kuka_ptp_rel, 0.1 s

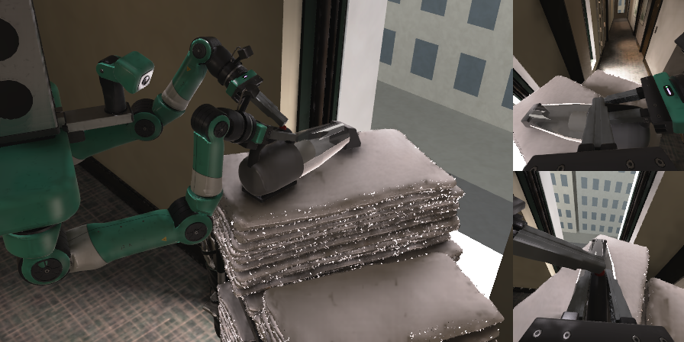R joints -2 82 92 -161 112 -3, 562 -104 1586, 83 33 -46, 38 -92 1, 25. L joints -16 100 46 -147 92 -20, 552 -99 1623, 50 -72 -49, -82 -57 0, 0. Torso joints 639. Base. Camera 90 -1163 2256, 29 78 -56, 94 -35 0

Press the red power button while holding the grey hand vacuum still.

R: GRIP(0.0)
L: PTP_REL {A1 0.00, A2 0.04, A3 -0.06, A4 0.00, A5 -0.02, A6 -0.02}
L: GRIP(0.5)
